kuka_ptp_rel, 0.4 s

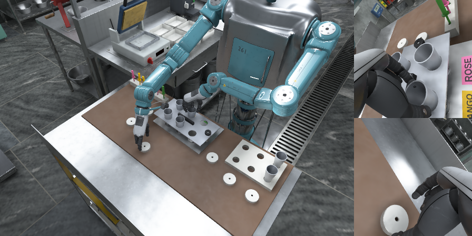R joints 54 14 -33 46 41 -52 -13, 649 -196 915, 0 0 -100, 92 39 0, 46, tips 15 5 124, 15 89 125, 6 43 75. L joints 69 6 -94 96 38 -59 47, 387 -125 956, 1 1 -100, -61 79 0, 24, tips 15 -19 124, 16 -71 125, 7 -44 63. Torso joints 411. Base. Camera 1057 378 1798, -51 -45 -73, -65 76 -2

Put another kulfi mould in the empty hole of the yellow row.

L: PTP_REL {A1 0.13, A2 0.07, A3 -0.04, A4 -0.06, A5 0.39, A6 0.37, A7 -0.60}
L: GRIP(27.9)
L: SET_thumb({thumb_x -1.1, thumb_y 16.0, thumb_z 2.1})
L: SET_index({index_x -1.4, index_y -15.4, index_z 3.1})
